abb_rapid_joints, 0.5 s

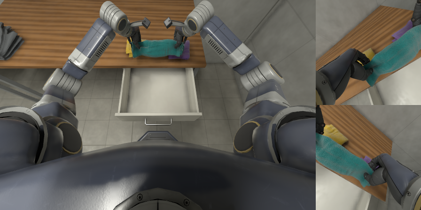R joints 29 68 -70 82 44 -74 43, 612 -101 928, -1 9 -100, 100 7 0, 9, tips 18 40 122, 20 66 126, 3 62 126, -13 57 121, -28 58 109. L joints 28 63 -63 83 39 -78 39, 612 107 927, 0 -9 -100, -100 7 0, 9, tips 17 -39 122, 21 -64 126, 4 -61 126, -13 -57 121, -28 -56 109. Torso joints 543. Base. Head 0 69. Camera 90 1 1378, 36 0 -93, 0 -100 0
T_ROB_R: MoveAbsJ [29.3,68.4,-70.1,82.5,43.8,-74.4,43.3], vmax, fine, tool0;
T_ROB_R: g_MoveTo 9.1;
T_ROB_R: Set_thumb [18.0,39.7,121.6];
T_ROB_R: Set_index [19.5,65.6,125.6];
T_ROB_R: Set_middle [3.5,62.0,126.0];
T_ROB_R: Set_ring [-12.7,57.4,121.4];
T_ROB_R: Set_little [-28.0,58.3,109.3];
T_ROB_L: MoveAbsJ [27.8,63.3,-63.1,82.9,38.8,-77.8,38.9], vmax, fine, tool0;
T_ROB_L: g_MoveTo 8.7;
T_ROB_L: Set_thumb [17.3,-38.8,122.5];
T_ROB_L: Set_index [20.5,-63.9,126.3];
T_ROB_L: Set_middle [4.3,-61.2,126.1];
T_ROB_L: Set_ring [-12.6,-56.6,121.2];
T_ROB_L: Set_little [-27.8,-56.4,109.2];
Set_torso [543.0];
Set_base [0.0,0.0,0.0];
Set_head [-0.1,68.8];

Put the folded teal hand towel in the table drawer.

T_ROB_R: MoveAbsJ [29.5,68.3,-70.1,82.6,43.7,-74.5,43.4], vmax, fine, tool0;
T_ROB_R: g_MoveTo 0.1;
T_ROB_R: Set_thumb [19.0,62.1,111.3];
T_ROB_R: Set_index [19.8,46.3,118.8];
T_ROB_R: Set_middle [4.0,52.1,121.6];
T_ROB_R: Set_ring [-11.6,53.8,119.8];
T_ROB_R: Set_little [-27.9,58.2,109.3];
T_ROB_L: MoveAbsJ [27.7,63.3,-63.2,83.0,38.6,-77.9,39.1], vmax, fine, tool0;
T_ROB_L: g_MoveTo 0.0;
T_ROB_L: Set_thumb [18.9,-64.1,110.2];
T_ROB_L: Set_index [19.8,-42.8,118.3];
T_ROB_L: Set_middle [4.8,-49.6,121.1];
T_ROB_L: Set_ring [-12.2,-53.8,120.0];
T_ROB_L: Set_little [-27.9,-56.4,109.2];
Set_base [0.1,0.0,0.0];
Set_head [0.0,68.7];
